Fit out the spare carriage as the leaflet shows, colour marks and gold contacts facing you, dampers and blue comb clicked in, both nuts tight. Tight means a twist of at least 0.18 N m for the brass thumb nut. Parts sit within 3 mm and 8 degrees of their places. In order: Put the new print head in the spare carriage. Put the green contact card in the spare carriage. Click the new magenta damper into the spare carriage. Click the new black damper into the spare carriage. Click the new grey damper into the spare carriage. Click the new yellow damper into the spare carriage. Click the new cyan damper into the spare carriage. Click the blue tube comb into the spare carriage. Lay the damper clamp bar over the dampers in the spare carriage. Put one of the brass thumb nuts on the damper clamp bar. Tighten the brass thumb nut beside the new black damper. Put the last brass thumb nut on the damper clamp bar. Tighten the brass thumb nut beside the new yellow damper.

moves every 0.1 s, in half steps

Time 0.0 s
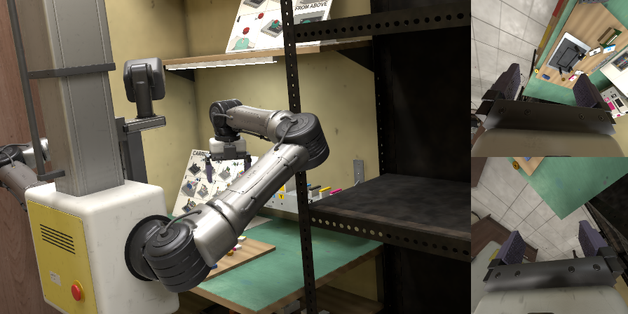C511 R484590615491599506598507517094e530555542 L399600674507600502552495585094e322569643

hold
R500496500 L500498500
R500488500e500488500 L500490500e500490500
R500478500e500478500 L500478500e500478500
R500468500e500466500 L500466500e500466500
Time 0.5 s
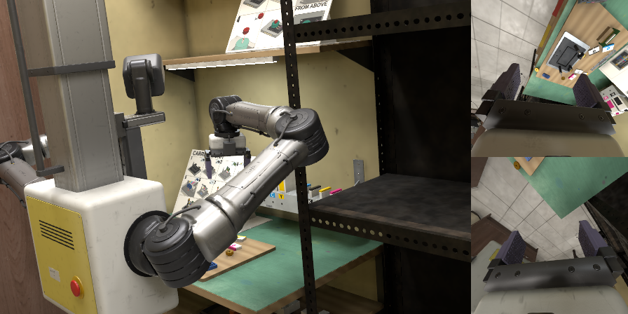C511 R484587615491599506598507517094e530553542 L399597674507600502552495585094e322567642

R500460500e500460500 L500458500e500460500
R500450500e498454499 L500450500e501452498
R500452500e497456501 L500452500e501454498
R500456500e499460502 L500456500e500458500
R500456500e499458502 L500456500e500456500
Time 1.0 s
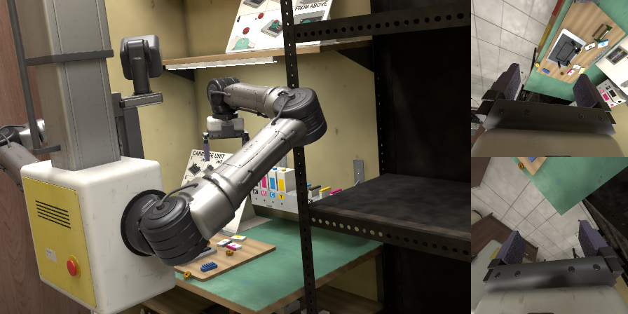C511 R484575615491599506598507517094e530541542 L399585674507600502552495585094e322555642

R500456500e500456500 L500456500e500456500
R500456500e500456500 L500456500e500456500
R500458500e500458500 L500458500e500458500
R500460500e500458500 L500460500e500460500
R500460500e500458500 L500460500e500458500
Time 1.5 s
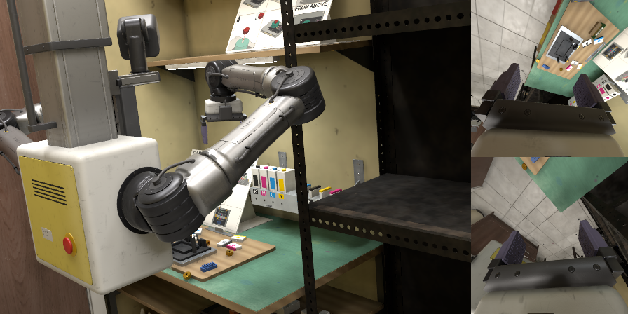C511 R484562615491599506598507517094e530530542 L399572674507600502552495585094e322543642

R500458500e500458500 L500458500e500458500
R500460500e500460500 L500460500e500460500
R500460500e500460500 L500460500e500460500
R500462500e500460500 L500462500e500460500
R500462500e500460500 L500462500e500460500
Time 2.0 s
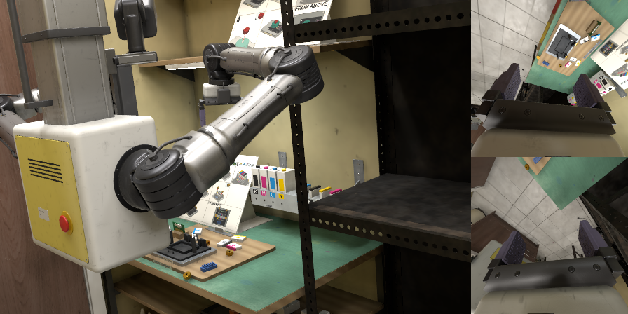C511 R484551615491599506598507517094e530519542 L399561674507600502552495585094e322532642

R500462500e500462500 L500462500e500462500
R500460500e500462500 L500460500e500462500
R500462500e500462500 L500460500e500462500
R500462500e500462500 L500462500e500462500
R500466500e502464501 L500468500e499464502
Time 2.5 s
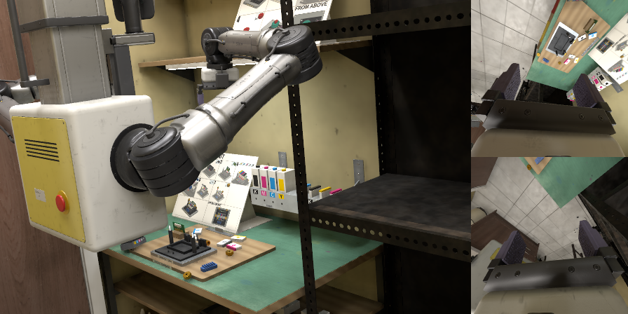C511 R484542615491599506598507517094e530508542 L399552674507600502552495585094e322522642

R500474500e504468501 L500476500e499470504
R500488500e502480501 L500486500
L500496500
hold
hold
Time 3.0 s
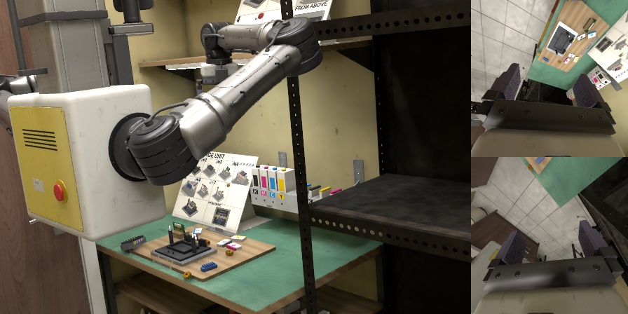C511 R484539615491599506598508517094e530504542 L399549674507600502552495585094e321518643

hold
hold
Le502510505
Le502528512
Le503536514
R498500499 Le505536515
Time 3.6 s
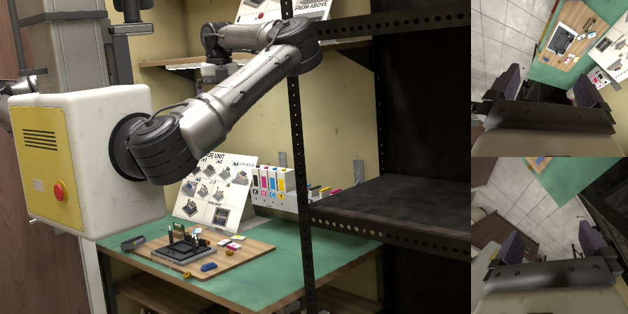C511 R484538615491599506598507517094e530504542 L399549674508600502552494585094e322523644

R492502488497506507500 L498504495501506503500
R484504476493514517500 L499512487503514503500e496514500
R476508458488524530500 L506520481506524502500e494496493
R468510446482530538500 L516528481509532499500e495486491
R461508437476536544500 L531536487511536494500e501506503
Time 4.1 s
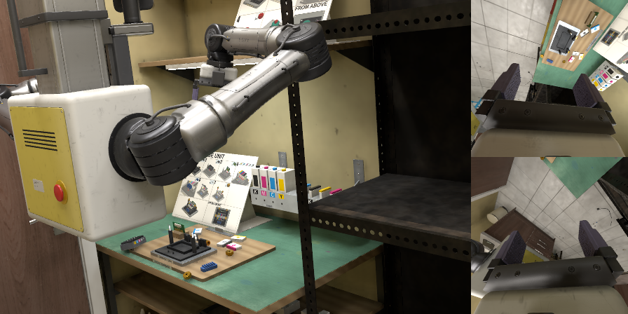C511 R480540608476597502597523503094e535508538 L400552672507600504562493578094e321525645

R454506432468542547500 L546542493512536487500e508536516
R453506434463544548500 L555544496511532483500e517572528
R456508439459544548500 L561544499509528478500e524600531
R457508446457542547500 L565544500507524473500e530616527
R458510455455542547500 L566544501508520471500e535624521
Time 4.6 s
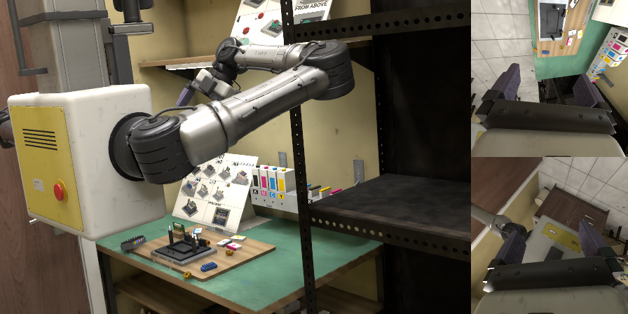C511 R467542590433574491568555451094e545519528 L415564670526596510580472553094e326545651

R459514468451542547500 L568542502508518469500e534614512
R461516478449540546500 L570540502507516466500
R465520490449540546500 L571540501506514464500
R466524499447540546500 L570536498507512462500
R468530511447538546500 L570534498507510462500
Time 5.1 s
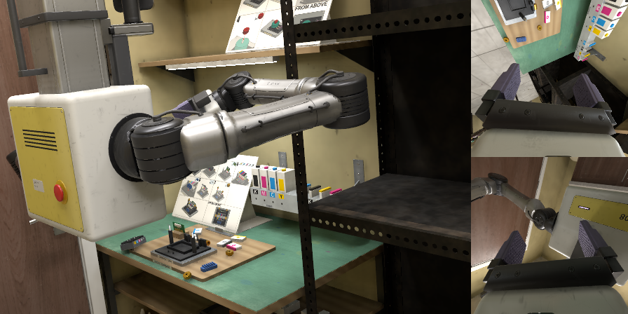C511 R457547585407536496519540410094e550534522 L434575670557582510574444538094e335571652

R470534520449538546500 L567532499507506462500
R472538526449538546500 L563530499508502460500
R475544531447538546500 L560530501506500457500
R474546537450536544500 L553528502506496457500
R476550542450536543500 L545526505506492457500
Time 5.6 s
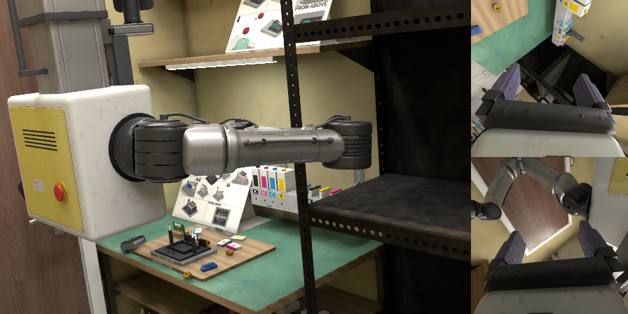C511 R450557593403498522478492403094e550558522 L451583671583555513548419533094e342594644

R478552543450536543500 L534526507508486460500
R482552545450536543500 L524528510505482461500
R485552548450536543500 L514530512503478465500
R489552549450538543500 L506532517502474468500
R497552550452538543500 L495534522499470471500
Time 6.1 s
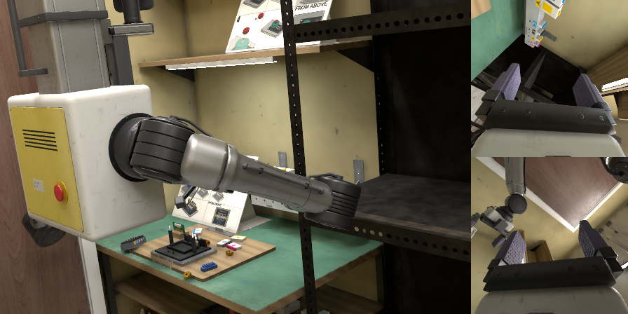C511 R445570604418482554464443426094e539588520 L456590673592526528516407533094e348615626

R504554549450538543500 L486538524495468476500
R514554546450538543500 L478542528490466483500
R521552545450536543500 L475542531484464487500
R528552544450536543500e414580478 L473544530477464493500
R536554540450538543500e414568483 L474544528470466494500
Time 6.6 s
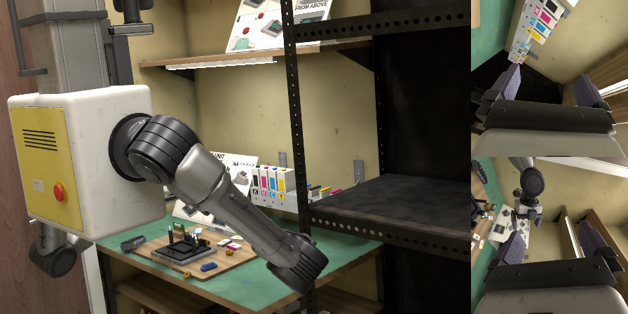C511 R449586617452491587480404479094e517615514 L451602681581515556486411544094e360630604

R546556536450538544500 L477540525465468495500
R551554529451536547500 L480534522462470498500
R555552524451536547500 L486528518458474496500
R556552521450536549500e439528501 L490524513455476495500
R559548513451534551500e453518505 L493520506455480495500
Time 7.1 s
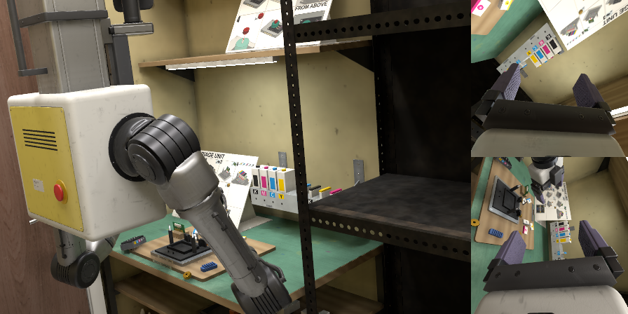C511 R462601624480521596524406525094e498627512 L446611686566535566468433567094e378635595

R562544508453532552500e461512510 L498516499457484495500
R558540502455532553500e468508515 L502510494457486495500
R553534498454530555500e475504520 L504506489455488495500
R551524492455528557500e482500523 L509502484455490495500
R546516486457526558500e488496525 L511500478455494493500
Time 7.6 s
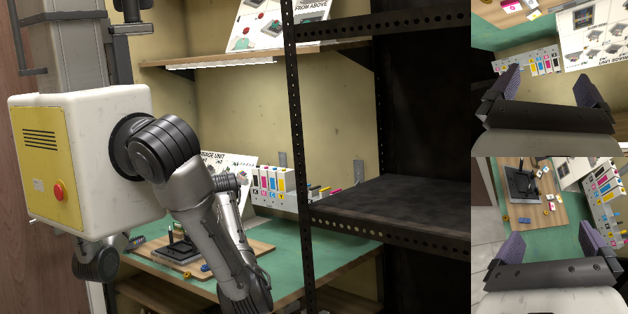C511 R477611624486553584574449544094e490629516 L446614684561557555456467584094e391634598

R537508483460522555500e492494525 L515498474458498492500
R529502482465516550500 L517496468462500493500
R519498484473510541500 L517496468470504494500
R512496486480506529500e484500517 L516498470476506495500
R506498491490504515500e482502512 L510500480486504497500
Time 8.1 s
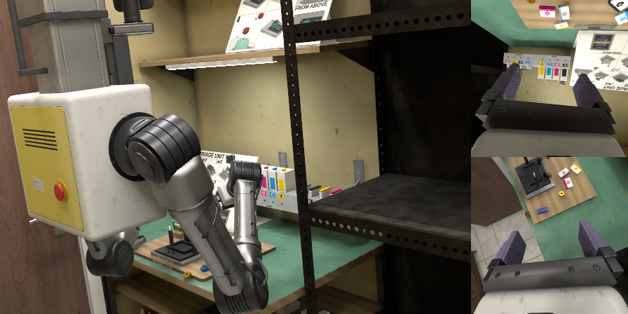C511 R484612620471566569591497541094e488628521 L451613676565568534456498590094e399632600

hold
hold
hold
R500500500 B500502499
B500511498
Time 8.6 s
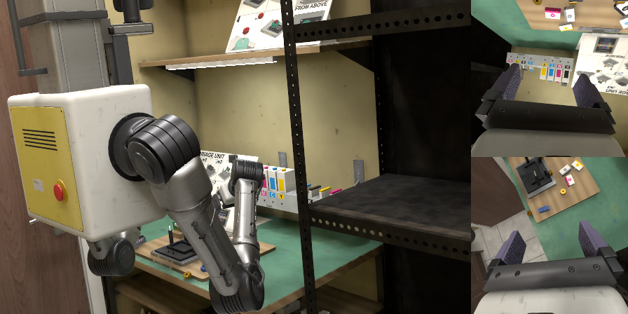C511 R484612619470567568592500540094e487628522 L451613676566568532456500590094e400632600

B500524495
B501537492
B501548489
B500556487
B499561486
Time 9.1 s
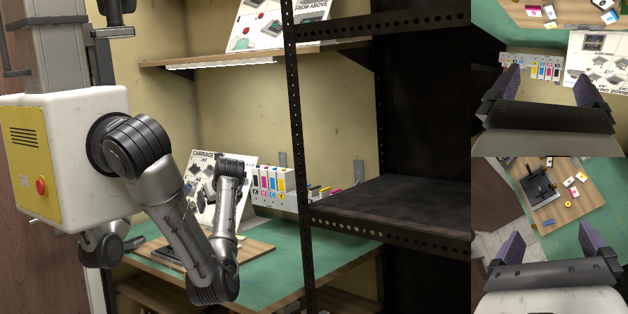C511 R471612634473567569593500537094e473628535 L441613692567568530460500592094e388632616

B499564486
B499563486
B498560487
B497554488
B497545490
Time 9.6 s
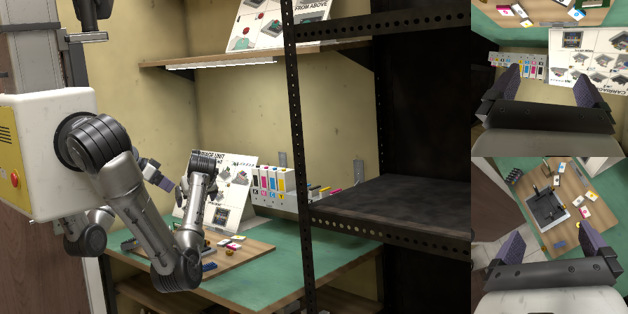C511 R454612655476567571595500532094e450628556 L426613714568568526464500593094e370632641

B498534492
B499521495
B499508498
hold
hold
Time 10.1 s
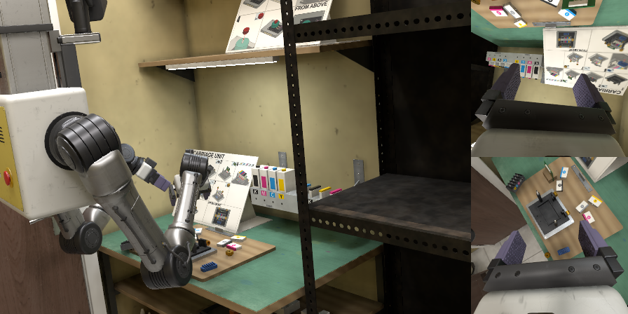C511 R450612659477567571595500531094e443628562 L423613719569568525466500594094e365632649

hold
hold
hold
hold
hold
hold
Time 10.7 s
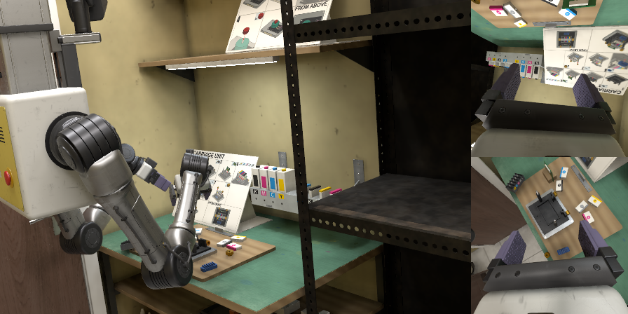C511 R450612659477567571595500531094e444628562 L423613719569568525465500594094e365632649

R512504503 L488508504497496501500
R529508503 L472516506492488503476
R552516506 L451534510485476505500
R572526510498502499500 L436550515479464509500
R582536511 L426564518474456511500
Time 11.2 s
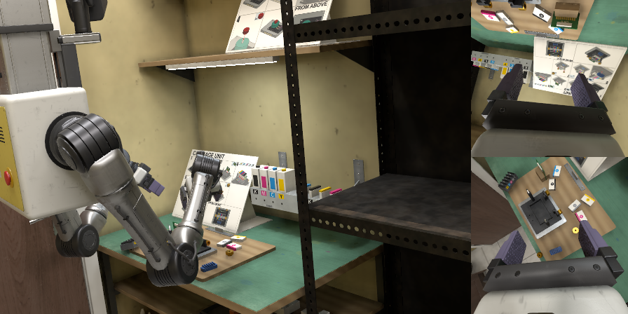C511 R458614661477567571595500531094e448626562 L415618721564572528454506588085e362634645

R587540514498502499500 L425572519470450511500e509504467
R590544513 L426578518470448511500e546496460
R590546513496502499500 L432582514469448513500e557492465
R591548511 L439586512469450513500e555490475
R587548514 L444588512471454512500e545488486
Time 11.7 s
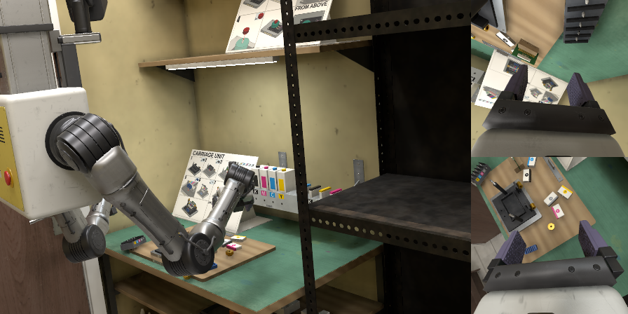C511 R484627665478569569595500530094e458621564 L395641725539587530416520550070e372633637

R587546514498502499500 L456580508479464509500
R588544512496502499500 L471570503484474507500
R586538511 L484550502491486505500
R577528512499502497500 L495528502
R559518509
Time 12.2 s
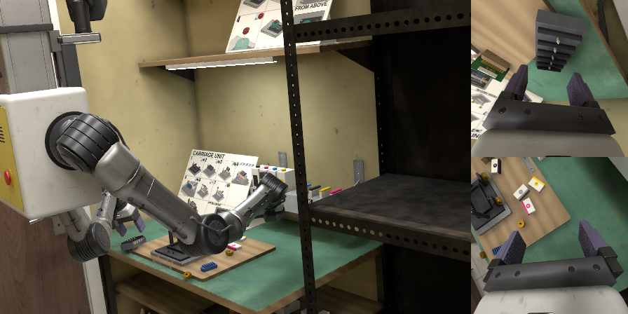C511 R507638668479570568596500529094e468612571 L388657727529592525407521530070e375632635

R536512506
R516506502 L500500500
hold
hold
R500500500
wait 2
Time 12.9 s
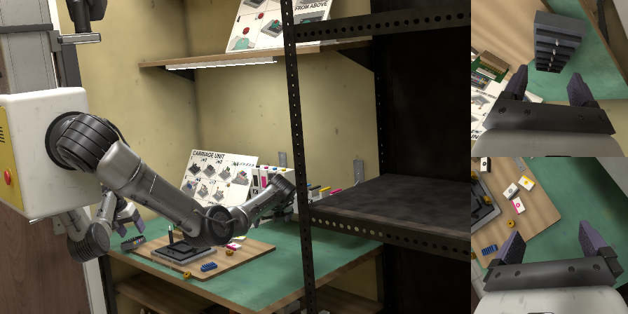C511 R512640669480570568596500529094e470608573 L388657727529592526407521530070e375632635

L501506498498498499500
L503514497
L506522496
L506528496500498500479
L504524495
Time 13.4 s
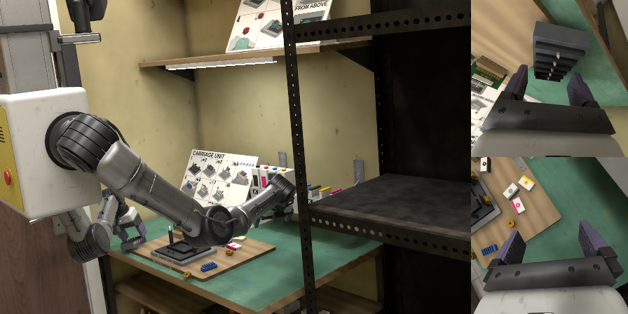C511 R512639669480571568596500529094e470608573 L389662726529592525406521528070e375632633

L503516499500500500500
L502508501
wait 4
L500500500500500500494
hold
hold
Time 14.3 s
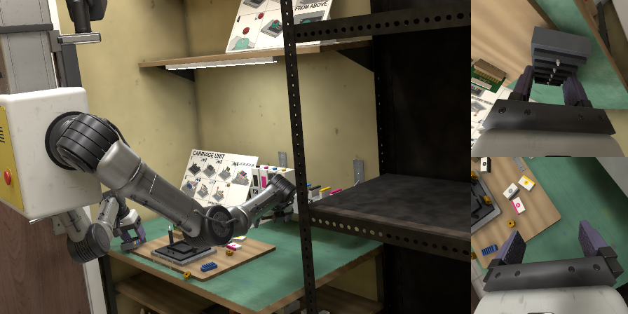C511 R512639669480570568596500529094e470608573 L389664726529593525406521528053e375632633

L500490500
L500480500
L500462500e502500505
L500448500e503498510
L503436499500504500500e505496515
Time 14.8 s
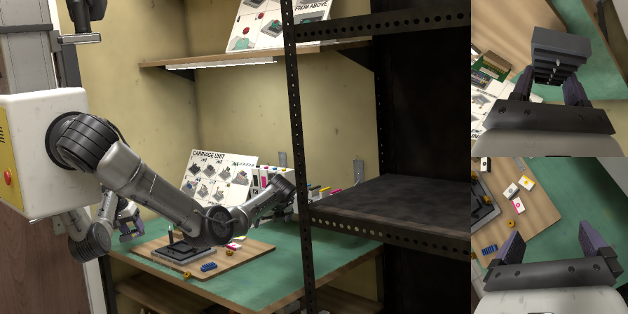C511 R512639669480571568596500529094e470609573 L389655725529592525407521529053e376632634

L506430496500510500500e508496518
L515426489503522499500e505498519
L525424482505536498500e500498522
L537430472505548498500e494498519
L547440465507558499500e491500516
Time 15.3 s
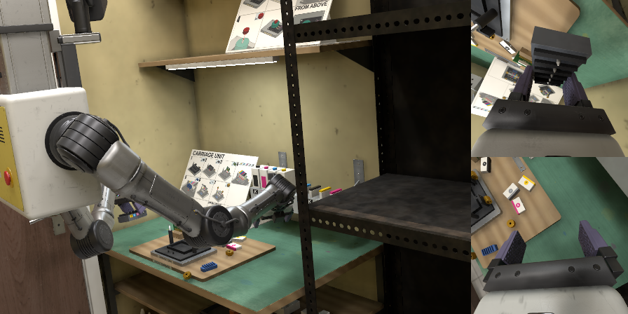C511 R512639669480570568596500529094e470608573 L395636721536591519420520556053e376631639

L553454459508562497500e491502511
L556464458509564495500e456510523
L557474456508564497500e418516538
L554482453508564497500e415510545
L557488450506566496500e440502541
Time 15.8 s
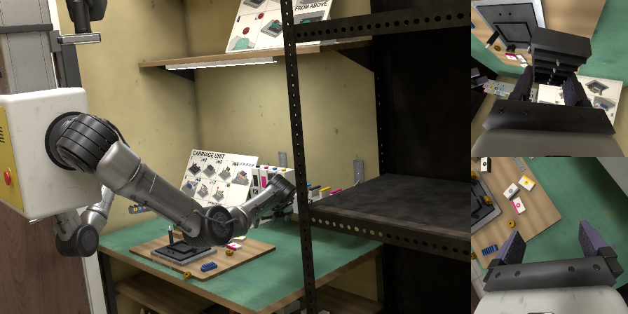C511 R512640669480570568596500529094e470609573 L409628710544590504460516590053e363633646

L560492449506566496500e465496538
L559494450508564497500e482494534
L558498452509564495500e482492540
L558502452509564495500e470484559
L558508452508564497500e462476573
